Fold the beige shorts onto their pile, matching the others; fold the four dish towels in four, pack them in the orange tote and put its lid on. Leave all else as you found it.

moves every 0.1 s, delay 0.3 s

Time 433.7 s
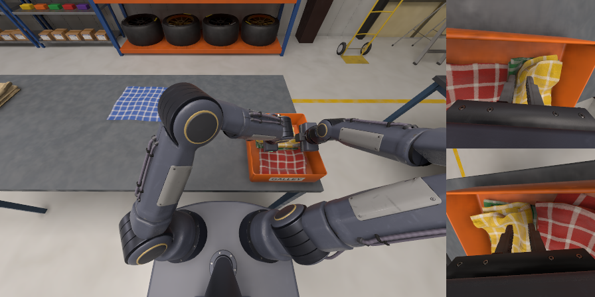C558 R583641347495591541500541409027e591537264 L547642347505591541500459591020e484546296 E500558

R499500488492500500500 L499500488492500500500
R499500489493500500500 L499501489493500500500
R499499489493500500500 L499499489493500499500
R499496489493500500500 L499496489493500500500
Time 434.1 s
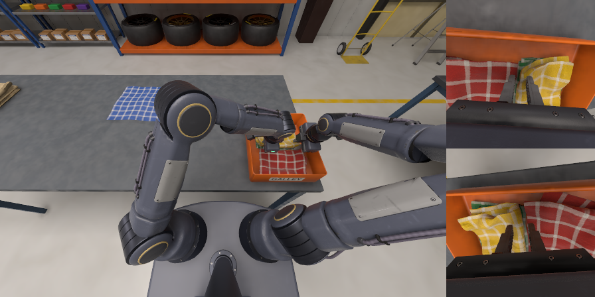C558 R583641342495596528500528404027e591537264 L547641342505596528500471596020e482546299 E500558

R500490488493500500500 L499490489493500500500
R500483489493500500500 L499483490492500500500
R500478491493500500500 L498478491492500500500
R499473495493500500500 L498474495494500500500
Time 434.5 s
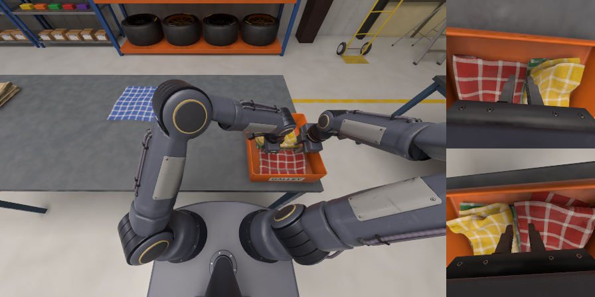C558 R582641338495598518500518402027e590537265 L547641338505598519500481598020e480547301 E500558

R500470497494500500500 L498471497495500500500
R500466499495500500500 L498465499495500500500
R501462499496500500500 L498461499495500500500
R501456501495500500500 L497456501495500500500
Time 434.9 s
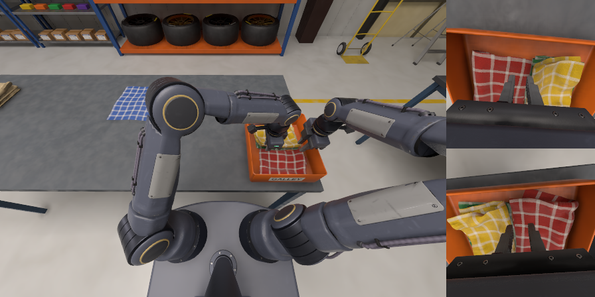C558 R583631335495600508500508400027e588535262 L547632335505599509500491600020e476546302 E500558

R501455501495500500500 L497456501496500500500
R500470501 L498471501497500500500
L499489499
hold
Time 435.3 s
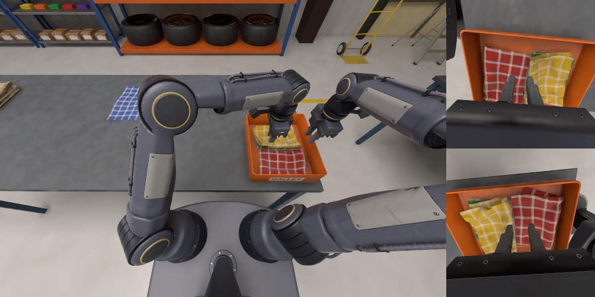C558 R584615336495600502500502400027e584533260 L546615336505600502500498600020e473544302 E500558

hold
hold
hold
B500502500
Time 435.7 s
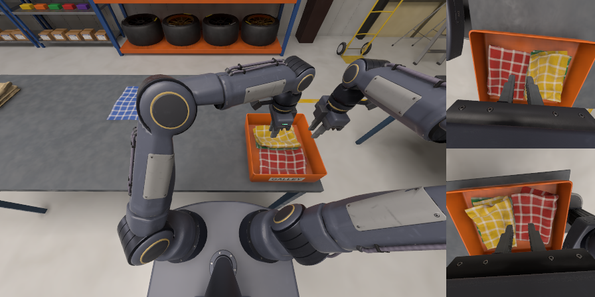C558 R584610336495600500500500400027e584533260 L546610336505600500500500600020e473544301 E500558

B500508500
B500518500
R497498499 B500528500
B500536500
B500544500
